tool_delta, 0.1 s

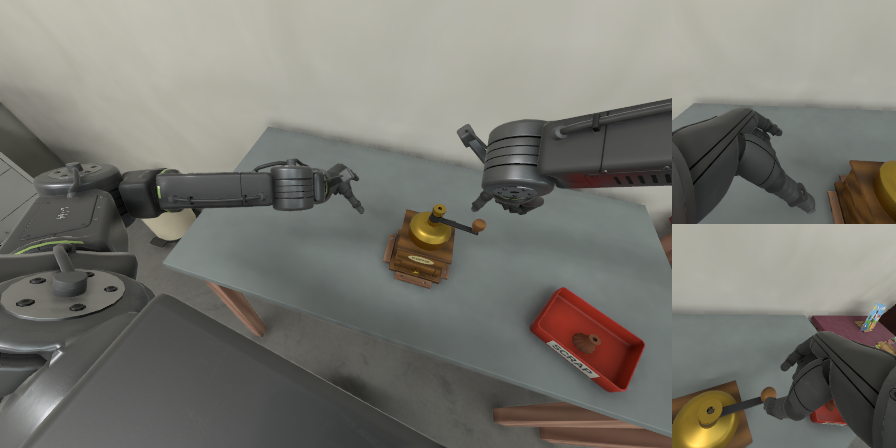R 270 375 316, -9 97 21, 93 1 36, 24, tips 12 13 104, 12 65 105, 5 36 62, -9 34 55, -18 33 50. L 47 455 412, 65 76 4, 6 0 -100, 57, tips 13 8 104, 12 -86 105, 6 -37 63, -8 -34 56, -18 -33 50. Base. Camera 626, 0 81 58, 100 0 0

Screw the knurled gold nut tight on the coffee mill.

R460534486503520494499t500500500i500500500m500500500r500500499l500500500 L500500500500500500501t500500500i500499500m500500500r500500499l500500499 B500500500
